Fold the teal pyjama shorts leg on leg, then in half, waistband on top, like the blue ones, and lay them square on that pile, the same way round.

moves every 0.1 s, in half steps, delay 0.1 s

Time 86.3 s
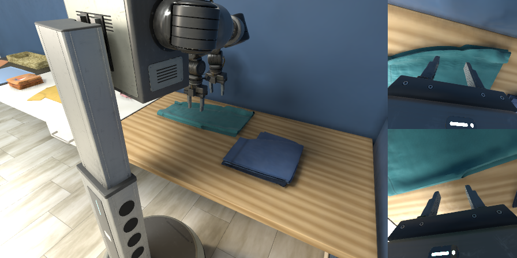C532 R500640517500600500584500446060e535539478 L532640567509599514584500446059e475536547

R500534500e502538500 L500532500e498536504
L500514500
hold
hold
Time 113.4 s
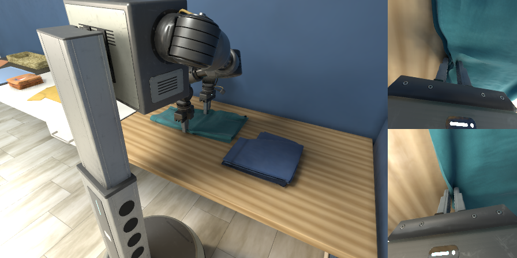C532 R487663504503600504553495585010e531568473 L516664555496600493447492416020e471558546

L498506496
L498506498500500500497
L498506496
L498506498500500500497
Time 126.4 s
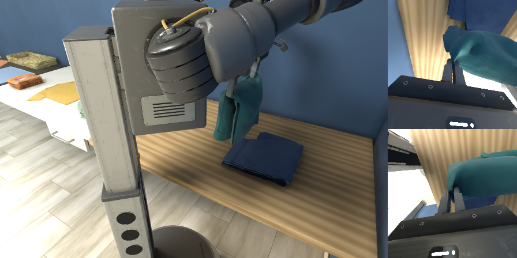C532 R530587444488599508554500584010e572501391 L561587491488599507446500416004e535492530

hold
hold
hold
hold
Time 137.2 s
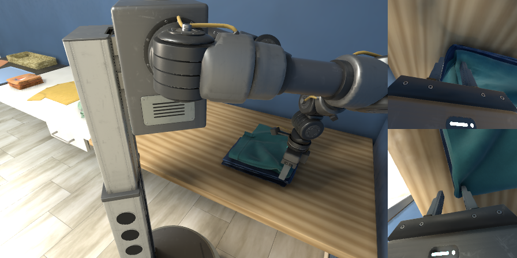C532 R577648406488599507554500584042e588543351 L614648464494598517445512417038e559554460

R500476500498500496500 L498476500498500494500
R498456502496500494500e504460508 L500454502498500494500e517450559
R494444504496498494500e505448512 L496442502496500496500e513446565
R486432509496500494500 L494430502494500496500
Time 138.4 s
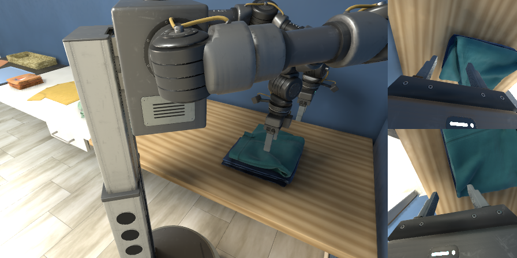C532 R563620416497600502554500584070e586521366 L609620465500600507446506416070e562528491

R440454543498500498500 L484454505494500500500
R440454543498500498500 L484454505
R442454541498500498500 L484454507496500500500e487460529
R446456539 L486456505496500500500e487464527
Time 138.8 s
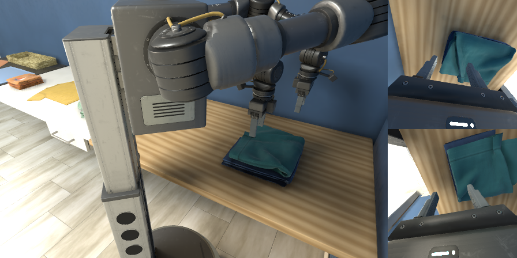C532 R551611424499600501554500584070e582515378 L607611466500600504447503416070e560521497

R453462532498500498500 L486462505496500500500e487462523
R463472524 L490470502496500500500e491466512
R473480517 L494478502e492470506
R484490509
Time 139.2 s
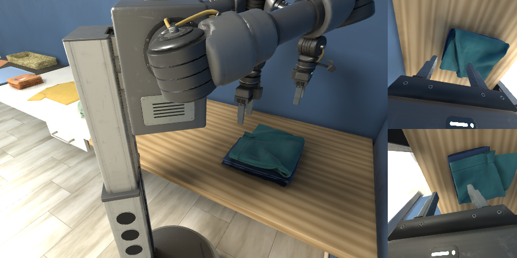C532 R542604431500600500554500584070e576509388 L604604467501600501446501416070e558513501

L500496500
L500500500
hold
hold
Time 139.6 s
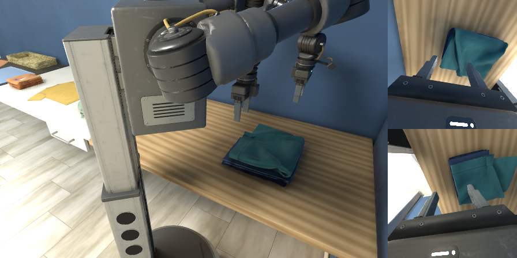C532 R540603432500600500554500584070e575508390 L604602468500600500447501416070e557512502

hold
hold
hold
hold
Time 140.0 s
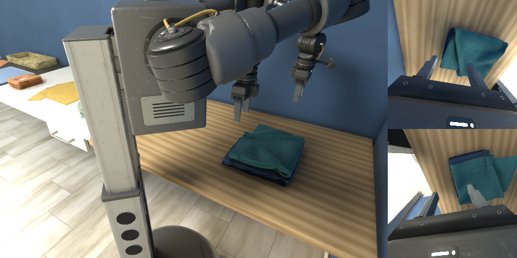C532 R540603432500600500554500584070e575508390 L604602468500600500447501416070e557512502

hold
hold
hold
hold
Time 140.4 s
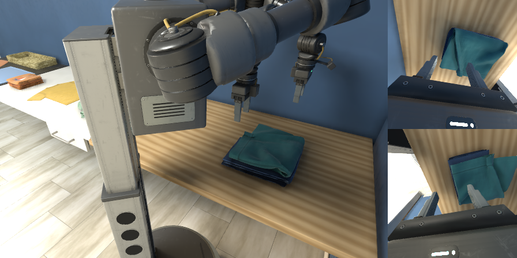C532 R540603432500600500554500584070e575508390 L604602468500600500446501416070e557512502

hold
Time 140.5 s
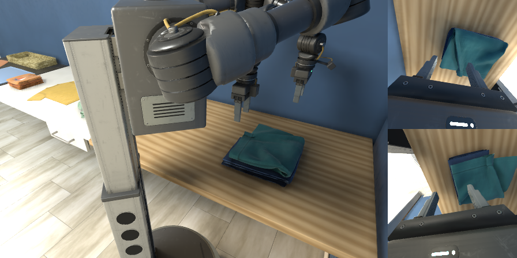C532 R540603432500600500554500584070e575508390 L604602468500600500446501416070e557512502

hold
hold
hold
hold
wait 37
done
